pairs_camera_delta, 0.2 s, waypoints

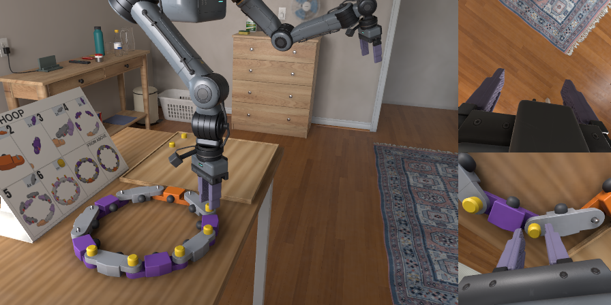R -50 123 978, -2 92 40, -60 -33 73, 34. L 585 -399 1561, 29 80 53, 18 50 -85, 94. Base. Camera 561, 2 -92 -40

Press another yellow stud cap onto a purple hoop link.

R: position x=-1 y=-23 z=+8 rotation rx=+0.2 ry=-1.0 rz=-0.2 | L: position x=+0 y=+0 z=+0 | base forward=+0 left=+0 turn_left=+0.0
